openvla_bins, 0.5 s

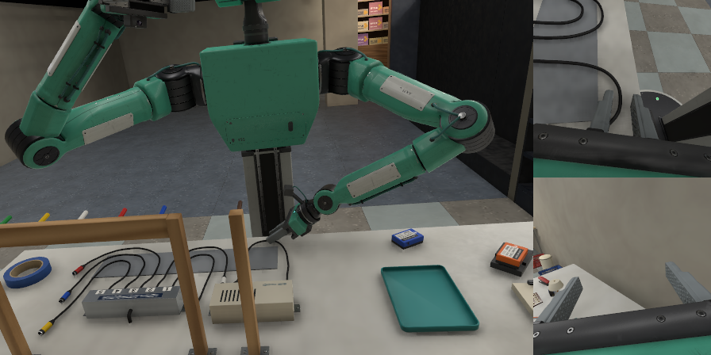R -184 -301 638, 66 29 -69, -75 16 -64, 110. L 18 172 1099, -72 54 43, 24 -38 89, 24. Camera 589, -9 -92 -37

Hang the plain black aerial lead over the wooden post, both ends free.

128 128 128 128 128 128 255 128 130 129 128 128 128 0
